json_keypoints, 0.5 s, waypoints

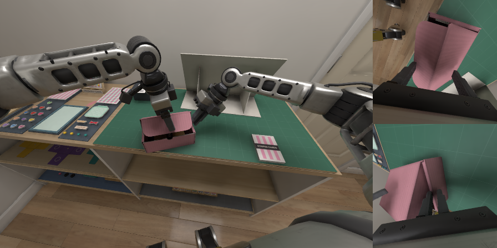R 465 -136 84, 0 59 -81, 1 -81 -59, 13. L 447 -36 146, 9 -18 -98, 100 2 9, 89. Base. Head -14 45. Camera 117 -19 434, 69 -17 -71, -24 -97 0
{"right": {"points": [464.8, -206.1, 181.5, 464.9, -122.5, 93.9, 465.3, -148.9, 74.8]}, "left": {"points": [435.7, -14.8, 263.5, 501.3, -35.1, 150.9, 392.4, -37.2, 140.9]}, "base": [0.0, 0.0, 0.000], "head": [-0.238, 0.786]}

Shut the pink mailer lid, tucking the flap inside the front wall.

{"right": {"points": [465.2, -204.1, 172.7, 464.9, -122.4, 83.4, 465.1, -148.3, 65.3]}, "left": {"points": [416.5, -16.0, 240.2, 496.4, -34.8, 142.9, 415.6, -38.1, 114.8]}, "head": [-0.236, 0.785]}
